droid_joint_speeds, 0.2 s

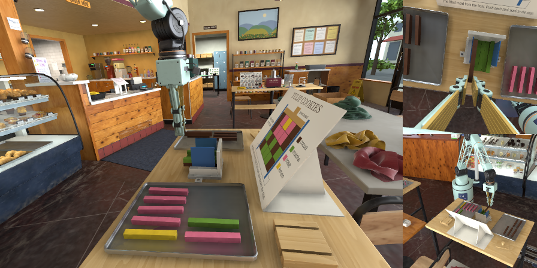R joints -24 30 104 1 45 58, 701 308 148, 1 2 -100, -56 -83 -2, 12. Torso joints 58. Base. Camera 489 -356 367, 38 86 -33, 90 -42 -5

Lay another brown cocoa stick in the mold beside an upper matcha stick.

[0.07, 0.04, 0.22, 0.00, -0.25, -0.07, 0.94, 0.000, 0.000, 0.000, 0.00]
